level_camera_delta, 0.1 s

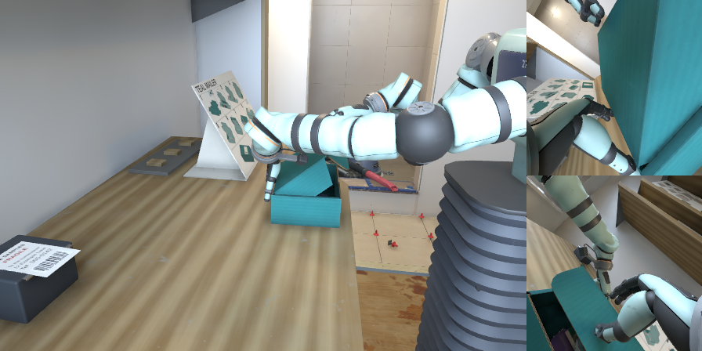R 164 253 895, -46 88 -10, -86 -47 -18, 44, tips 13 11 104, 18 68 105, 4 68 105. L 17 355 866, -10 99 10, -13 8 -99, 81, tips 13 9 104, 18 -86 105, 4 -88 105. Base. Camera 416, 0 35 94, 100 0 0

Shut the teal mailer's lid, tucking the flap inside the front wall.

R503517499500500502501t500499500i500499500m500500500 L500500500t500500500i500499500m500500500 B500500500
